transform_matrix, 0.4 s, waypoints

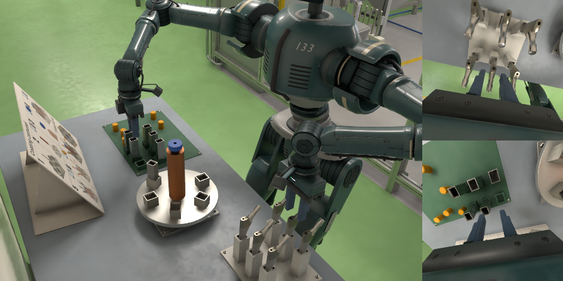R 447 -307 133, 0 0 -100, 22 97 0, 32. L 327 274 168, 1 0 -100, -11 -99 0, 33. Base. Camera 945 751 895, -50 -65 -57, -80 60 1
right matrix: -0.975 0.223 0.004 0.447 0.223 0.975 0.001 -0.307 -0.004 0.002 -1.000 0.133; gripper: 0.032
left matrix: 0.994 -0.106 0.009 0.327 -0.106 -0.994 0.002 0.274 0.009 -0.003 -1.000 0.168; gripper: 0.033
base: 0.000 0.000 0.000

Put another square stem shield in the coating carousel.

right matrix: -0.994 0.109 0.000 0.443 0.109 0.994 -0.002 -0.327 0.000 -0.002 -1.000 0.112
left matrix: 0.994 -0.106 0.009 0.327 -0.106 -0.994 0.003 0.274 0.009 -0.004 -1.000 0.168
